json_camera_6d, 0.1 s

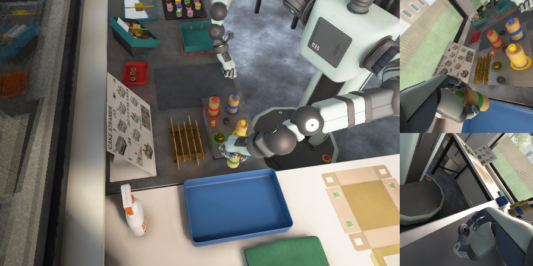R 124 -255 1276, -3 56 83, 54 70 -46, 11, tips 14 22 90, 15 55 91, 6 37 59, -8 34 53. L 102 67 842, -4 57 82, 87 42 -25, 28, tips 13 -19 104, 19 -60 105, 5 -59 105, -9 -36 47. Base. Camera 929, 4 -57 -82
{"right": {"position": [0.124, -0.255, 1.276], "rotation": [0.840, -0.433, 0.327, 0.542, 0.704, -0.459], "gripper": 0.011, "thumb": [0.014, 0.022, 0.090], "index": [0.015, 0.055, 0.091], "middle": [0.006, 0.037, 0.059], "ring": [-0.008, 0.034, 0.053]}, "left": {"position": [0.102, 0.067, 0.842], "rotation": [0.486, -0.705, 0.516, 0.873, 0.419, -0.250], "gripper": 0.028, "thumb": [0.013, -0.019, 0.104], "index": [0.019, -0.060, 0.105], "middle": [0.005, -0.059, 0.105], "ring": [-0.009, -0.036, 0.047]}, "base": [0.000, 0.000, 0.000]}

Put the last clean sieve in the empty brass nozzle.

{"right": {"position": [0.120, -0.255, 1.225], "rotation": [0.839, -0.435, 0.326, 0.543, 0.705, -0.457], "gripper": 0.000, "thumb": [0.015, 0.029, 0.088], "index": [0.016, 0.048, 0.089], "middle": [0.006, 0.037, 0.057], "ring": [-0.008, 0.034, 0.051]}, "left": {"position": [0.102, 0.067, 0.842], "rotation": [0.486, -0.705, 0.516, 0.873, 0.419, -0.249], "gripper": 0.014, "thumb": [0.015, -0.045, 0.095], "index": [0.018, -0.046, 0.101], "middle": [0.005, -0.047, 0.101], "ring": [-0.009, -0.036, 0.048]}, "base": [0.000, 0.000, 0.000]}
